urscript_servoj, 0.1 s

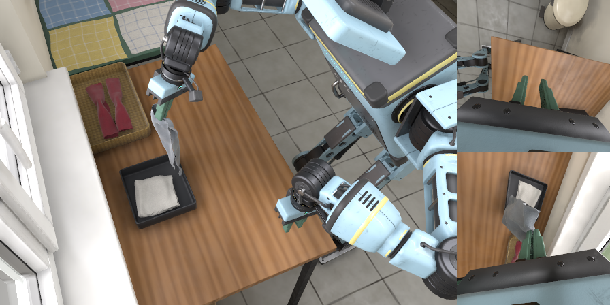R joints 131 18 -83 78 81 -90 -60, 635 -76 302, 38 2 -93, 81 47 34, 2. L joints 118 63 -87 128 86 -89 -24, 422 265 152, 10 -1 -100, 100 0 10, 25. Torso joints 380. Base. Camera 751 629 1148, -22 -52 -83, -92 39 0
servoj([2.2880, 0.3204, -1.4497, 1.3577, 1.4058, -1.5780, -1.0400]) # right
rq_move(250) # right
servoj([2.0661, 1.0923, -1.5267, 2.2404, 1.5042, -1.5559, -0.4260]) # left
rq_move(198) # left
set_torso([0.380])
set_base([0.000, 0.000, 0.0000])

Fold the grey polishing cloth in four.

servoj([2.3071, 0.3716, -1.4593, 1.4349, 1.4596, -1.6118, -1.1357]) # right
rq_move(255) # right
servoj([2.0651, 1.0922, -1.5277, 2.2404, 1.5029, -1.5554, -0.4259]) # left
